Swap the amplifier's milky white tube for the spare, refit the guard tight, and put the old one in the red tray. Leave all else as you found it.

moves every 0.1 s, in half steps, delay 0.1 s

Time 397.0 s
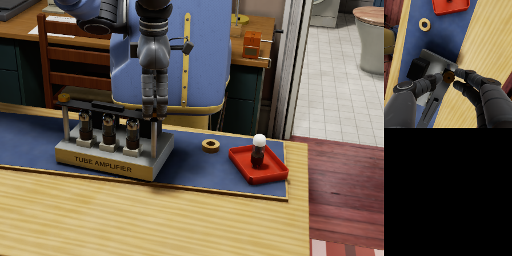C529 R485629515500600500511500401025t500476676i515524678m485523677e387535566

hold
Ri500501500
R504500502500476500500
R503500504500436500500e507482513
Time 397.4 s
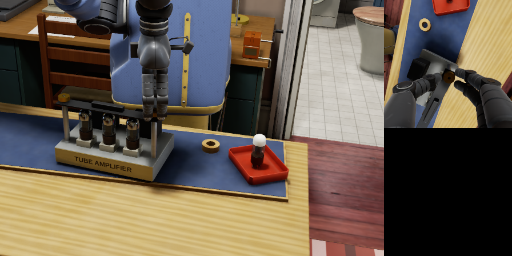C529 R485628515500600500518500402029t500474677i515525678m485525678e387535566

R503498504499412502500e515458532
R501498503497408501500e522448542
R502498501498408499500e516458535
R500500500500406500500
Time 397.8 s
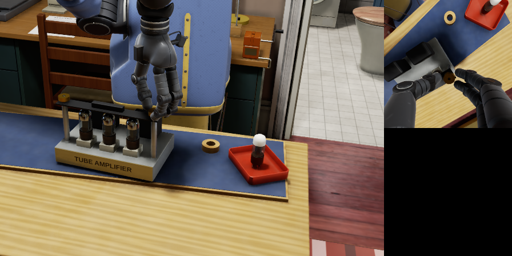C529 R485628515500600500581500441029t500474677i515525678m485525678e391526573

R500502500500404500500e511478519
R503502499498406499500
R502500501498412499500
R502500501500412500500
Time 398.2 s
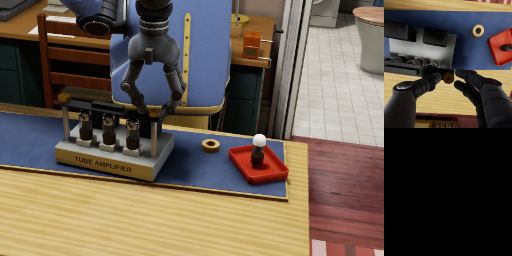C529 R485628514500600500600500498029t500474677i515525678m485525678e393522576

R502500501500408500500
R503500499498404499500
R504500502498402499500
R504502502497402501500e522474524
